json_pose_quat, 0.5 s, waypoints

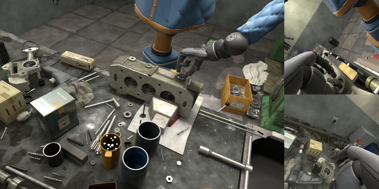R 524 79 366, 0 0 -100, 100 0 0, 96, tips 17 -13 122, 29 106 123, 6 107 125, -18 107 121. L 220 426 183, 31 -7 -95, -28 94 -17, 9, tips 16 -29 123, 25 -65 125, 6 -45 63, -14 -43 57. Camera 712 892 647, -42 -61 -68, -87 49 9
{"right": {"position": [0.524, 0.079, 0.366], "rotation": [0.000, 0.707, 0.707, -0.001], "gripper": 0.096, "thumb": [0.017, -0.013, 0.122], "index": [0.029, 0.106, 0.123], "middle": [0.006, 0.107, 0.125], "ring": [-0.018, 0.107, 0.121]}, "left": {"position": [0.220, 0.426, 0.183], "rotation": [0.150, -0.154, 0.975, -0.062], "gripper": 0.009, "thumb": [0.016, -0.029, 0.123], "index": [0.025, -0.065, 0.125], "middle": [0.006, -0.045, 0.063], "ring": [-0.014, -0.043, 0.057]}}

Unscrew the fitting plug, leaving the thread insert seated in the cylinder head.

{"right": {"rotation": [0.000, 0.707, 0.707, -0.002]}, "left": {"position": [0.221, 0.422, 0.183], "rotation": [0.101, 0.344, 0.925, -0.127], "gripper": 0.011, "thumb": [0.016, -0.028, 0.123], "middle": [0.006, -0.044, 0.074], "ring": [-0.013, -0.040, 0.066]}}
